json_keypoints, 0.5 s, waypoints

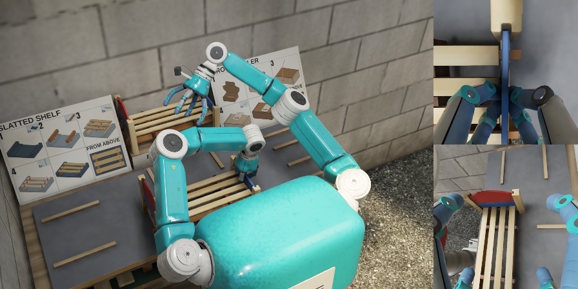R 497 65 370, -22 68 -70, 57 -49 -65, 110, tips 0 -62 123, 61 0 123, 0 62 123, -62 0 123. L 386 -102 112, 24 -2 -97, 66 -73 18, 6, tips 0 9 122, 11 0 122, 0 -11 122, -9 0 123. Base. Camera -638 501 1293, 68 -33 -66, -45 -89 -2
{"right": {"points": [522.7, -16.8, 454.4, 459.5, 96.8, 412.9, 534.3, 32.6, 327.7], "thumb": [0.0, -61.8, 123.0], "index": [61.0, 0.0, 123.4], "middle": [0.0, 61.9, 123.2], "ring": [-61.9, 0.0, 123.3]}, "left": {"points": [356.8, -99.7, 228.8, 394.5, -111.2, 114.7, 377.3, -92.3, 110.1], "thumb": [0.0, 8.7, 122.4], "index": [10.5, 0.0, 122.2], "middle": [0.0, -10.8, 121.9], "ring": [-8.7, 0.0, 122.6]}, "base": [0.0, 0.0, 0.000]}

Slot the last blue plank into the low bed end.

{"right": {"points": [522.5, -17.0, 454.3, 459.2, 96.8, 412.8, 534.2, 32.5, 327.5], "thumb": [0.0, -61.6, 122.9], "index": [61.4, 0.0, 123.3], "middle": [0.0, 62.1, 123.0], "ring": [-62.2, 0.0, 123.0]}, "left": {"points": [353.0, -99.7, 228.4, 388.5, -109.1, 113.7, 375.2, -94.5, 110.2], "thumb": [-1.0, -10.5, 109.6], "index": [-17.5, 2.0, 101.2], "middle": [-2.0, 17.3, 99.9], "ring": [20.4, 2.0, 98.5]}}
